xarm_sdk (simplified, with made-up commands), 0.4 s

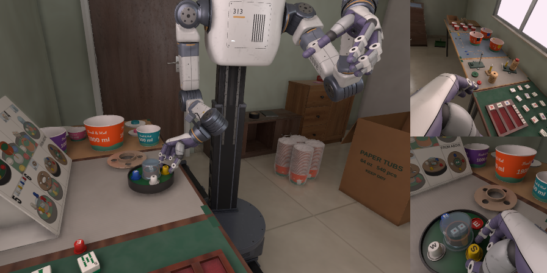R 360 -313 807, 40 -39 -83, -70 -71 0, 16, tips 15 24 124, 16 69 125, 7 43 70, -10 40 62, -22 39 56. L 625 17 1184, 11 -73 -67, -98 -19 5, 96, tips 15 12 123, 21 -106 124, 4 -106 125, -13 -107 122, -28 -104 102. Base. Camera 1078 -285 1200, -92 13 -36, 13 99 3
right.set_servo_cartesian([359.5, -312.6, 807.4, -179.8, -34.0, -44.8])
right.set_gripper_position(146)
right.move_thumb(15.2, 24.3, 124.4)
right.move_index(15.8, 69.0, 125.3)
right.move_middle(6.7, 42.5, 69.6)
right.move_ring(-9.5, 40.4, 61.9)
right.move_little(-21.7, 39.4, 56.3)
left.set_servo_cartesian([624.7, 17.3, 1183.9, 175.4, -47.4, -75.4])
left.set_gripper_position(850)
left.move_thumb(15.0, 12.0, 123.1)
left.move_index(21.1, -105.6, 124.2)
left.move_middle(4.0, -106.2, 125.3)
left.move_ring(-12.6, -106.9, 121.5)
left.move_little(-28.2, -104.4, 102.2)
base.move(0.0, 0.0, 0.0)

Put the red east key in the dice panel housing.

right.set_servo_cartesian([359.5, -312.6, 830.3, -179.8, -34.0, -44.8])
right.set_gripper_position(155)
right.move_thumb(15.4, 24.0, 124.5)
right.move_index(14.8, 69.6, 125.3)
right.move_middle(6.7, 43.9, 73.9)
right.move_ring(-9.5, 40.4, 65.3)
right.move_little(-21.5, 39.3, 59.7)
left.set_servo_cartesian([624.6, 17.4, 1183.8, 175.4, -47.4, -75.4])
base.move(-0.1, 0.0, 0.0)
